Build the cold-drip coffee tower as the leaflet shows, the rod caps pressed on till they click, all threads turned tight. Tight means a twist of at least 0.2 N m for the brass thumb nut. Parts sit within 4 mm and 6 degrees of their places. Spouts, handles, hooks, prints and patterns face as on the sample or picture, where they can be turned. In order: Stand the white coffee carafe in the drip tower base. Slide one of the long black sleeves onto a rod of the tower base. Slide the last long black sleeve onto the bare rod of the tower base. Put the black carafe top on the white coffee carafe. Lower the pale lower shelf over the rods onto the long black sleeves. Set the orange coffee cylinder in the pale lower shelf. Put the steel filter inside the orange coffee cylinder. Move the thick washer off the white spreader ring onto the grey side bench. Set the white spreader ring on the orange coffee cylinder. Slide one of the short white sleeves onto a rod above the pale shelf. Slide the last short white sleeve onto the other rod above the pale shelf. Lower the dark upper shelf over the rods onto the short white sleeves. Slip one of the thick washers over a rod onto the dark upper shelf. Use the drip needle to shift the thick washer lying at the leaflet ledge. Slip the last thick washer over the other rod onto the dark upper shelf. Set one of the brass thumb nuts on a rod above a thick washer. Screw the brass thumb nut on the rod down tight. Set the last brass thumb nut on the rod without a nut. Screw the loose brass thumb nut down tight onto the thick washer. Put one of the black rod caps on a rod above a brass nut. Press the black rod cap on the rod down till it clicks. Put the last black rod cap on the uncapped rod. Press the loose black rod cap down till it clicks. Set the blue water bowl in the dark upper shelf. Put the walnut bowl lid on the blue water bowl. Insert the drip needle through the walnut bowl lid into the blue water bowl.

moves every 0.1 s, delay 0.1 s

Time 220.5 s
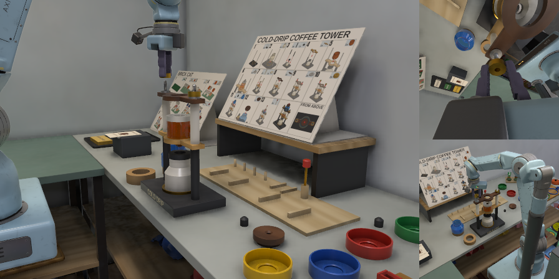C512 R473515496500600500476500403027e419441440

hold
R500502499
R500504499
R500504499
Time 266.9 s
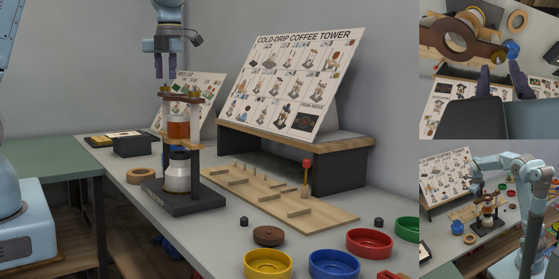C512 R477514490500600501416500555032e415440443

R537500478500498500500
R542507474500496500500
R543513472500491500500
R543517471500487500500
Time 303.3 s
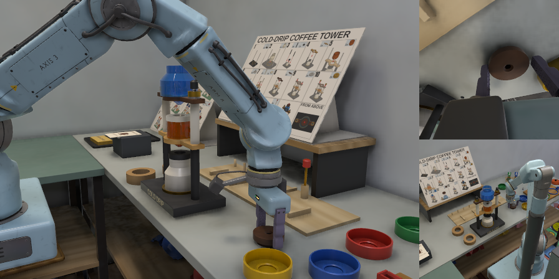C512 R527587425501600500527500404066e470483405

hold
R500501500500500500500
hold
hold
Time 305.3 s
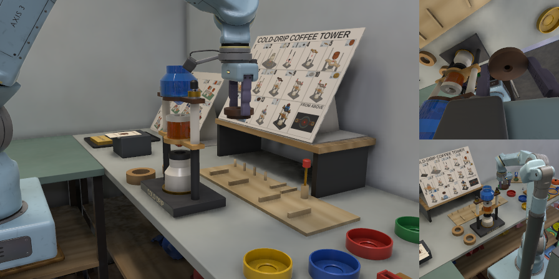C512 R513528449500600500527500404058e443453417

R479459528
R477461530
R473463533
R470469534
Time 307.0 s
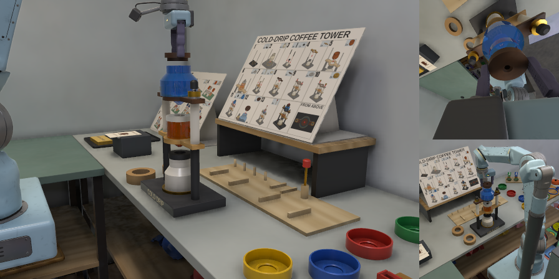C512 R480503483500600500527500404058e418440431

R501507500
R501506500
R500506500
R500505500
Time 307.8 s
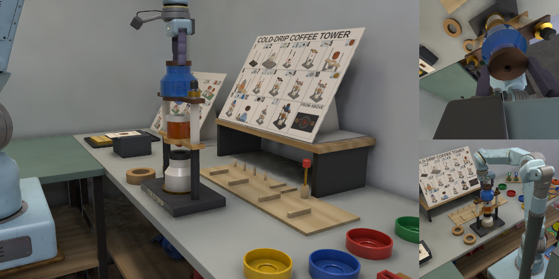C512 R481507483500600500527500404058e419440431

R500501500500500500510
R500501500500500500506
hold
hold
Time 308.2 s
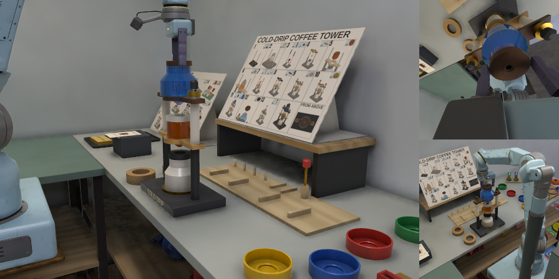C512 R481508483500600500527500404064e419440431

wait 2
R499499501
hold
R500497501
R500492501
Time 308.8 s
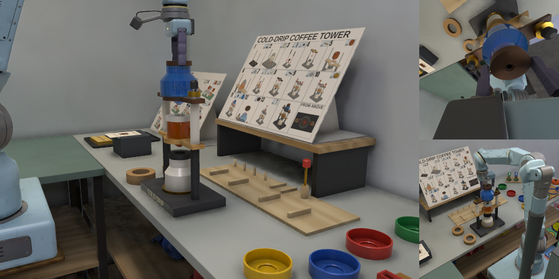C512 R480507483500600500527500404064e419440432

R502488501
R507487501
R519493499
R532500497
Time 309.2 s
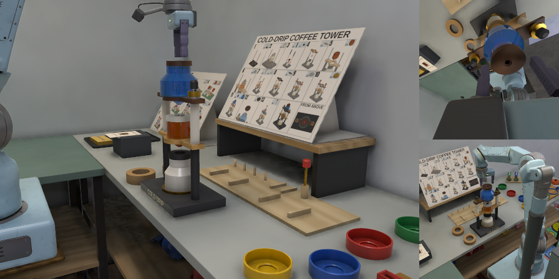C512 R483502483500600500527500404064e420441432

R542508496500499500500
R547514496501498498500
R548519496501496496500
R547522495502494495500e536521497
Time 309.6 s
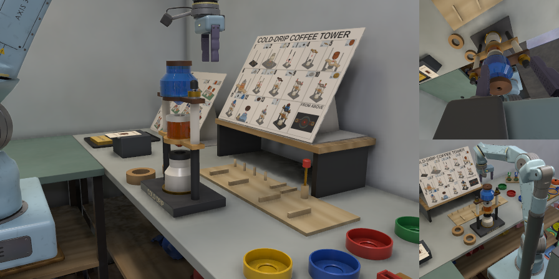C512 R503507481503600501530500405064e437449432

R548526496502493494500e535523495
R546528496502493494500
R544530496503493494500
R542531495503493494500
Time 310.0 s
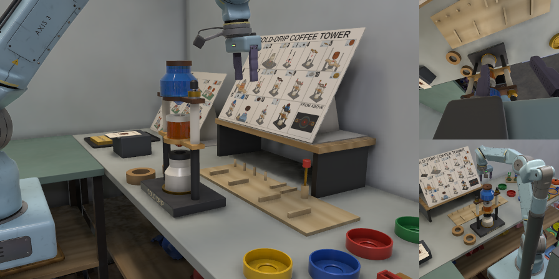C512 R521518480509600504539500408064e449457431

R542532494503493494500
R541533495503493494500
R541534493503493494500
R540534492504493494500
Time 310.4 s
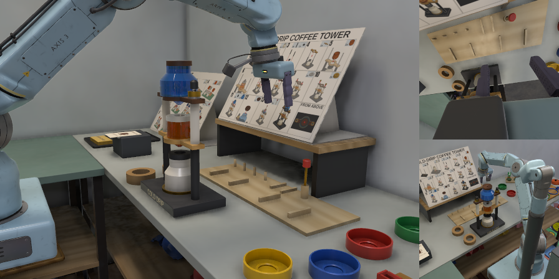C512 R541534477517598510550500413064e464471430

R537532492504494494500
R534529492503494495500
R527523493503495496500
R519516495502497497500
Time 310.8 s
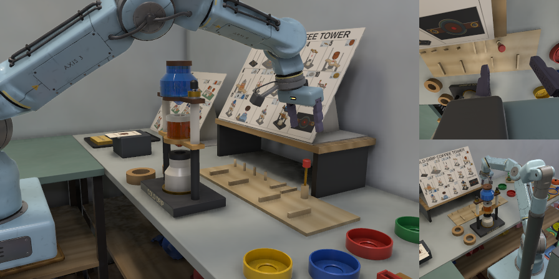C512 R556546474522596517558501418064e473484428

R510507497
hold
R501500500
R500500500
hold
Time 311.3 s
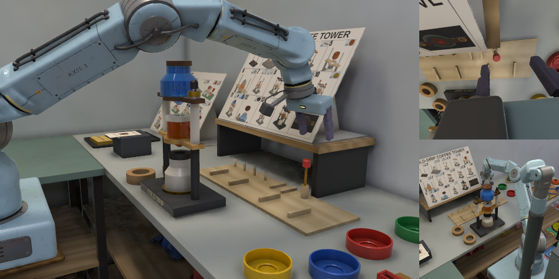C512 R558548473524596517558500419064e475486428

R500502500500500500460
R500506500
R500515500
R500523499e504509494
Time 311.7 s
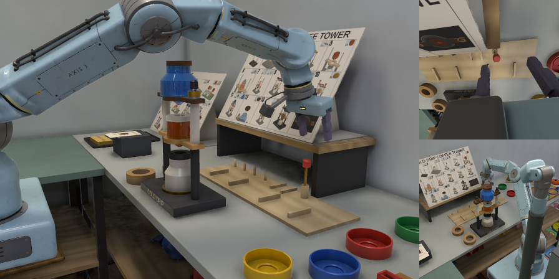C512 R558550473524596517558500419048e475487428

R500527499e505511494
R500527500e505511495
R500523501e504510497
R500519499e503507498
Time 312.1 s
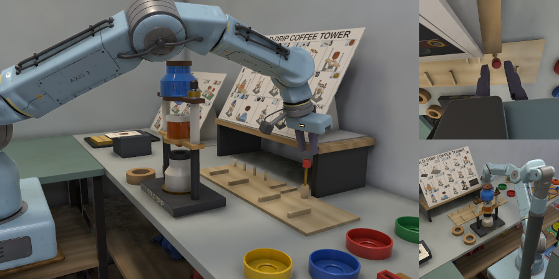C512 R558561473524596517558500419024e478492426

R500513498
R501508498
R502504499
R501501499
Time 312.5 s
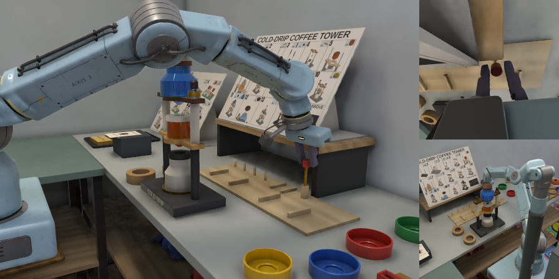C512 R559566472524596517558500419024e479494426

R500500500
hold
hold
R500500500501500500488
hold
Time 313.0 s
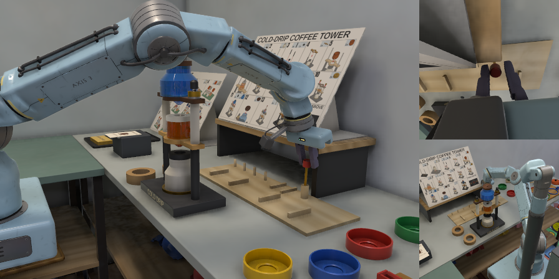C512 R559566472524596517558500419024e479494426

hold
hold
hold
R500500500500500500493
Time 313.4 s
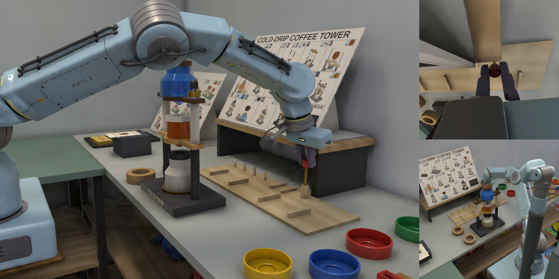C512 R559566472524595518558501419017e479494425

R500496500500500500504
R500490500
R499479500
R498467500
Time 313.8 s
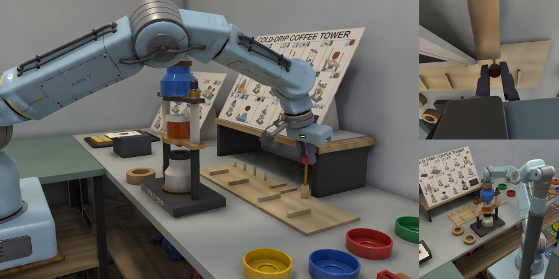C512 R559563472524595518558501419017e478493425

R493457500
R483452500
R476452500
R471453500
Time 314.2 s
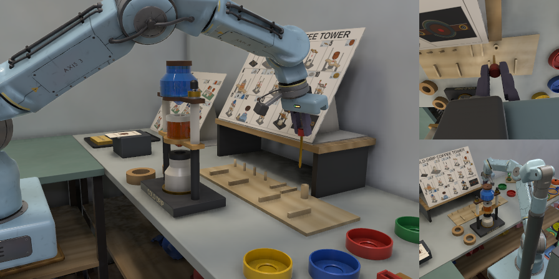C512 R554544472524595518558501419017e473483425

R469454501e472466492
R467454500e470467492
R466456500499499500500e468468494
R464457501
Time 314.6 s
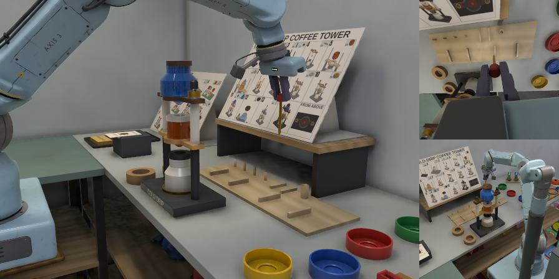C512 R538522472524595518558500419017e457463421

R463458501
R463458501
R462458501
R461459501
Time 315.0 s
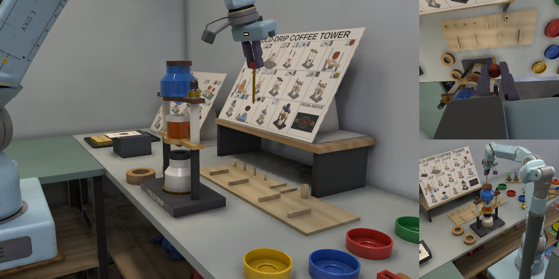C512 R524506473524595518559500419017e445454421

R460461501
R459462502
R457464504
R456468504
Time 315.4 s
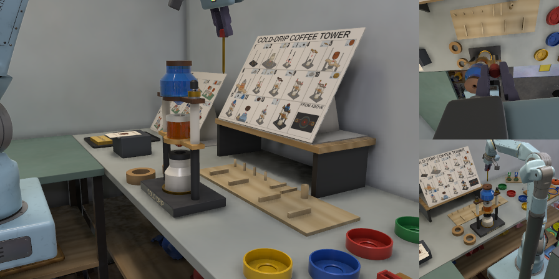C512 R504488474524595518559500419017e422442423

R454474505
R455485507
R463495508
R475501507
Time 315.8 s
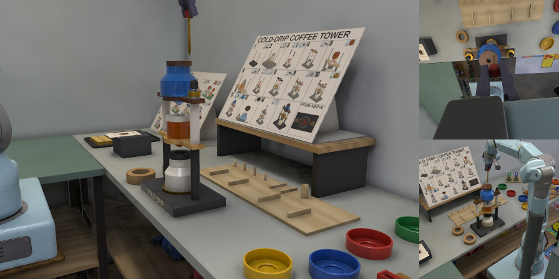C512 R487480476524595518559500419017e405437427

R487503504
hold
hold
hold
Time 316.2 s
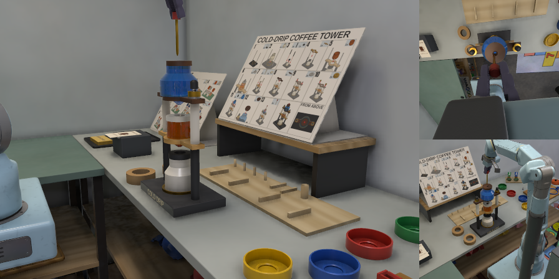C512 R481481478524596518559500419017e397436431

hold
R501503500499500500500
R503506500498500501500
R502508500
R501509500
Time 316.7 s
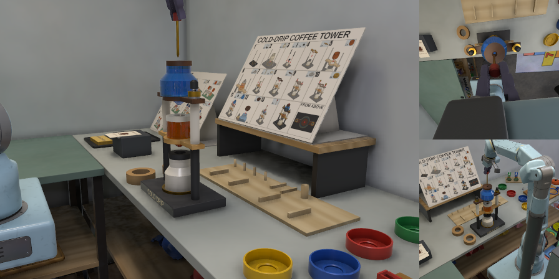C512 R482483478523596516559499419017e399436430

R499511500
R500513500
R500516500
R500518500
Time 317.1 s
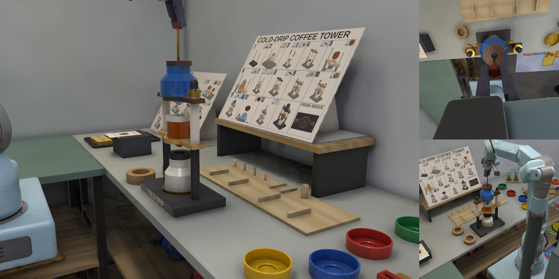C512 R482488478523596516559499419017e399436430

R500521500
R500521500
R500519500
R500516500
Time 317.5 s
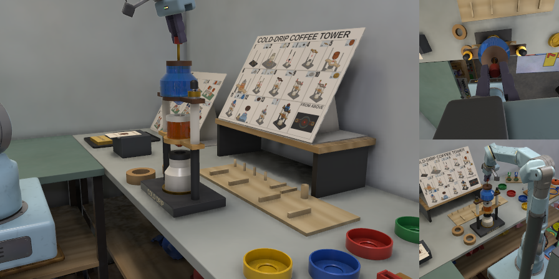C512 R482496478523596516559499419017e400436430

R500513500
R500510500e504500496
R500507500e503500496
R500504499
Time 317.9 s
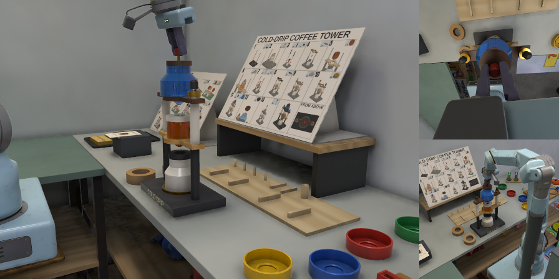C512 R482502478523596516559499419017e403436428

hold
hold
hold
R500500500500500500523
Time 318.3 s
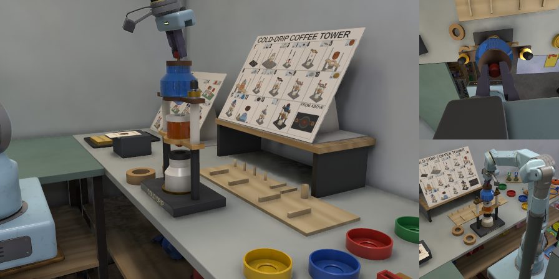C512 R482503478523596516559499419017e403436428

hold
hold
R500500501
hold
